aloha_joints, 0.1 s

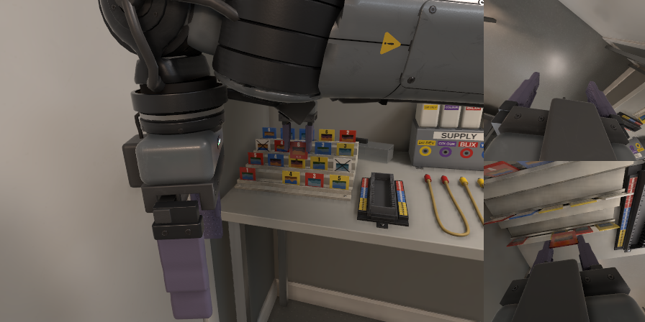R joints 73 65 -118 99 -48 -13 -128, 364 -407 130, 0 0 -100, -93 36 -1, 49. L joints 20 -5 1 85 -18 -106 17, 539 199 221, 0 0 -100, 0 -100 0, 94. Torso joints 787. Base. Camera 487 438 397, 4 -94 -34, -100 -2 -6
[0.353, -0.082, 0.024, 1.487, -0.307, -1.852, 0.301, 1.00, 1.276, 1.130, -2.055, 1.725, -0.837, -0.235, -2.234, 0.53, 0.787, 0.000, 0.000, 0.000]

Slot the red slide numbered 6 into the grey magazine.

[0.353, -0.081, 0.023, 1.489, -0.307, -1.854, 0.302, 1.00, 1.280, 1.224, -2.117, 1.871, -0.793, -0.316, -2.227, 0.50, 0.786, 0.000, 0.000, 0.000]
